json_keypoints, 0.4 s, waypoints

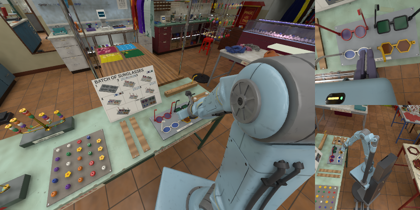R 451 162 134, 45 45 -77, 70 -71 0, 3. Base. Head 15 46. Camera 18 205 614, 67 18 -72, 26 -97 0
{"arm": {"points": [397.1, 108.2, 226.8, 443.3, 170.2, 134.3, 459.6, 153.7, 134.3]}, "base": [0.0, 0.0, 0.000], "head": [0.258, 0.802]}

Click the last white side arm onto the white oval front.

{"arm": {"points": [405.3, 115.0, 218.0, 452.7, 175.9, 125.5, 466.7, 161.6, 125.5]}, "head": [0.256, 0.802]}
